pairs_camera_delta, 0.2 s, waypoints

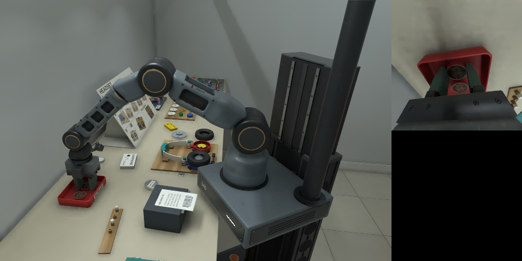R -385 188 967, -3 90 44, 100 6 -7, 38. Base. Camera 621, 3 -90 -44

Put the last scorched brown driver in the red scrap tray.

position x=+0 y=+1 z=+0 rotation rx=+0.0 ry=+0.0 rz=-0.1 grip=+15 | base forward=+0 left=+0 turn_left=+0.0
